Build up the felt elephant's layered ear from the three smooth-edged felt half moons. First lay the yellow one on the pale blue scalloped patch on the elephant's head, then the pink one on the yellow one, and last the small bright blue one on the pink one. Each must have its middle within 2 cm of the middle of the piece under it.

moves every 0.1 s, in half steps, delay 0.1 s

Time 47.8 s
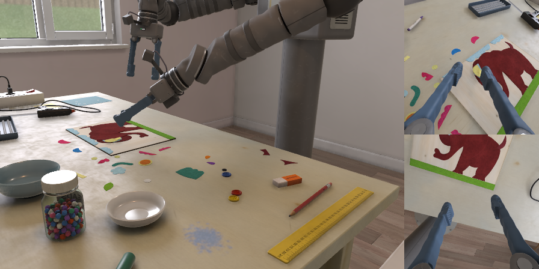C518 R452540527487598486406492532066e468486619 L450557465419557512515500599050e572481432

R457530455499416537475 L630456453
R460530454500416538500 L620462459
R460532454504416540500 L604468465
R459532456504418543500 L569478477
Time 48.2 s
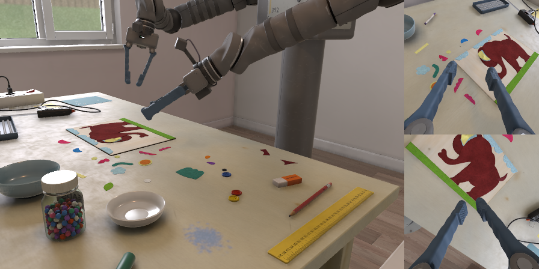C518 R445545520478595477404474487018e470494617 L470550458419557512515500599060e592476422

R457530455506420544500
R457532455507420546500
R457530455510422548500
R459532456512424550500 L503500499
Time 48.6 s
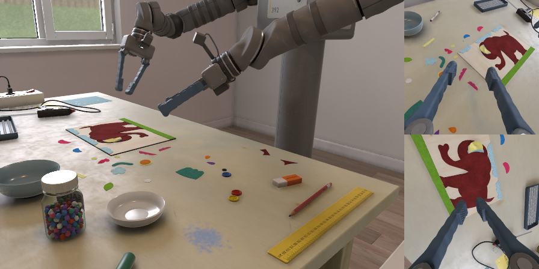C518 R439550513469589468428456447018e472499616 L479547455419557513515500599060e601473420

R459530456515426552500
R459532456516426554500
R460530454517428555500
R460530454519430557500
